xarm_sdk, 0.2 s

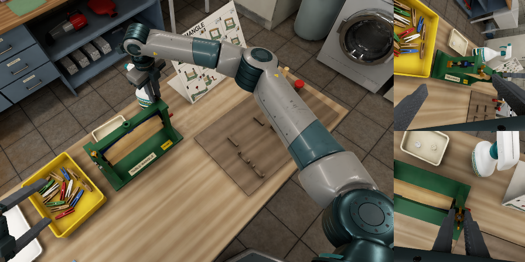R 675 -543 252, 0 0 -100, -30 -95 0, 17. L 797 -76 299, 1 -79 -62, 1 -62 79, 128. Base. Camera 313 -73 994, 20 -45 -87, -94 -34 -4
right.set_servo_cartesian([675.1, -542.6, 252.5, -180.0, 0.0, -17.5])
right.set_gripper_position(116)
left.set_servo_cartesian([797.1, -76.4, 299.0, 128.1, 0.0, 0.9])
left.set_gripper_position(850)
base.move(0.0, 0.0, 0.0)

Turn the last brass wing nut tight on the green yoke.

right.set_servo_cartesian([674.8, -542.6, 251.1, -180.0, 0.1, -42.4])
right.set_gripper_position(0)
left.set_servo_cartesian([797.2, -76.5, 299.0, 128.2, 0.1, 0.9])
base.move(0.1, -0.1, 0.0)
